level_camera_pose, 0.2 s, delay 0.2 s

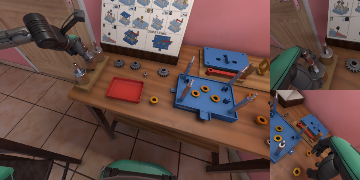R 439 271 174, 0 100 0, 7 0 100, 39, tips 15 20 124, 24 74 125, 6 74 126, -10 40 66, -22 39 59. L -212 335 423, 31 94 15, 45 -1 -89, 42, tips 15 -18 124, 23 -76 125, 5 -76 125, -10 -41 57, -22 -41 52. Base. Head 6 46. Camera 1266, -1 81 58, 100 2 0
R610568293500600500507500600039t500500500i500500500m500500500r500500500l500500500 L447584356531594515545499411042t500500500i500500500m500500500r500500500l500500500 B500500500 E500500

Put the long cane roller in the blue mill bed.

L464570351532594512537499407028t503469491i499517497m500516495r499499499l500500499
